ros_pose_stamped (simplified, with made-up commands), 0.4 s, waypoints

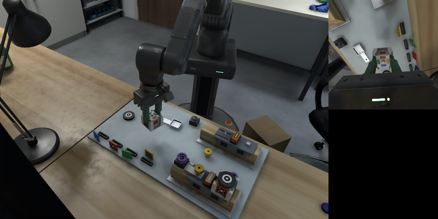R 613 -160 869, 0 -1 -100, 79 -61 0, 36. Base. Camera 1187 1 1425, -73 -15 -66, -22 98 2
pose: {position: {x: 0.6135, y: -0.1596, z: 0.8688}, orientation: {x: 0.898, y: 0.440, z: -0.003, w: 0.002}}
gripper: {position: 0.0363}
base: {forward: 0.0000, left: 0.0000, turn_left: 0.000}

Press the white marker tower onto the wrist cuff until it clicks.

pose: {position: {x: 0.6167, y: -0.0526, z: 0.8811}, orientation: {x: 0.970, y: 0.243, z: 0.001, w: 0.001}}
gripper: {position: 0.0266}
base: {forward: -0.0002, left: -0.0003, turn_left: 0.000}
